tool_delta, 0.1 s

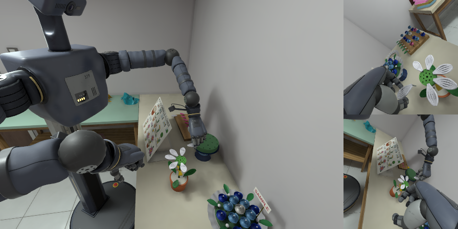R -119 398 296, 0 100 0, 38 0 92, 17, tips 15 24 124, 16 69 125, 6 43 74, -10 40 66, -21 39 60. L 133 518 557, 13 99 4, -13 -3 99, 12, tips 15 -28 124, 15 -66 126, 6 -43 70, -10 -41 62, -21 -39 56. Base. Camera 802, 2 53 85, 100 -5 0

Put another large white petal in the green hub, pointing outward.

R500501500500500500501t500500500i500500500m500501499r500500500l500500500 L511471496508493529497t500498500i500502500m500500501r500500500l500500500 B500500500
